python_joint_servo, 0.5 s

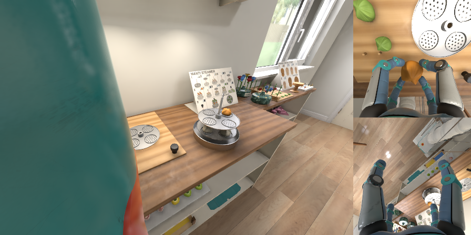R joints 92 33 -49 93 98 -115 -8, 412 -74 505, 0 0 -100, 0 100 0, 126, tips 0 -73 123, 72 0 123, 0 72 123, -72 0 123. L joints -42 24 30 128 -140 98 23, 91 507 116, -1 1 -100, 77 64 0, 43, tips 0 28 123, 29 0 123, 0 -29 123, -29 0 123. Torso joints 611. Base. Head 60 32. Camera 120 78 427, 42 74 -53, 87 -50 0
right.servo_j([1.604, 0.570, -0.847, 1.621, 1.715, -2.002, -0.142])
right.gripper.move(0.126)
right.move_thumb(0.000, -0.073, 0.123)
right.move_index(0.072, 0.000, 0.123)
right.move_middle(0.000, 0.072, 0.123)
right.move_ring(-0.072, 0.000, 0.123)
left.servo_j([-0.727, 0.426, 0.516, 2.238, -2.442, 1.706, 0.409])
left.gripper.move(0.043)
left.move_thumb(0.000, 0.028, 0.123)
left.move_index(0.029, 0.000, 0.123)
left.move_middle(0.000, -0.029, 0.123)
left.move_ring(-0.029, 0.000, 0.123)
torso.move(0.611)
base.move(0.000, 0.000, 0.000)
head.move(1.048, 0.557)

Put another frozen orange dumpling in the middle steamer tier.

right.servo_j([1.605, 0.569, -0.847, 1.620, 1.717, -2.003, -0.142])
left.servo_j([-0.466, 0.780, 0.315, 2.075, -2.278, 1.690, 0.341])
left.gripper.move(0.029)
left.move_thumb(0.000, 0.026, 0.123)
left.move_index(0.027, 0.000, 0.122)
left.move_middle(0.000, -0.026, 0.123)
left.move_ring(-0.025, 0.000, 0.123)
head.move(1.046, 0.558)
